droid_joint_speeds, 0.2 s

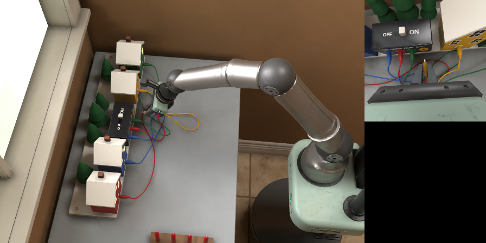R joints 3 33 -15 99 38 25 -45, 663 -133 63, 49 0 -87, -1 -100 0, 11. Torso joints 414. Camera 463 724 1441, 5 -51 -86, -100 -9 0

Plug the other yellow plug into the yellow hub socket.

[0.02, 0.05, 0.03, -0.01, 0.03, -0.05, -0.02, 1.00, 0.000]
